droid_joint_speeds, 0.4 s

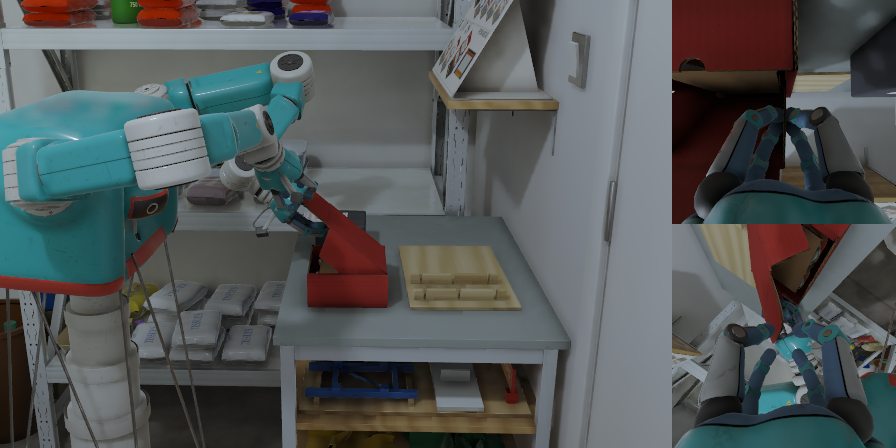R joints 99 58 -79 125 83 -40 -65, 410 -6 215, 25 68 -69, -95 31 -4, 32, tips 0 -23 124, 22 0 123, 0 22 123, -22 0 123. L joints 103 40 -106 134 34 -93 84, 455 121 110, 83 5 -56, -43 69 -58, 3, tips 0 9 122, 7 0 123, 0 -7 123, -9 0 123. Torso joints 353. Base. Camera 620 -1367 608, -9 95 -31, 100 10 0

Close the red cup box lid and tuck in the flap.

[-0.08, -0.02, 0.01, -0.06, 0.11, 0.13, -0.35, 0.75, 0.000, 0.000, 0.000, 0.000, 0.000, 0.000, 0.000, 0.000, 0.000, 0.000, 0.000, 0.000, 0.00, 0.00, 0.00, 0.00, 0.00, 0.00, 0.00, 1.00, 0.000, 0.000, 0.000, 0.000, 0.000, 0.000, 0.000, 0.000, 0.000, -0.003, 0.000, 0.003, 0.000, 0.000, 0.000, 0.000]
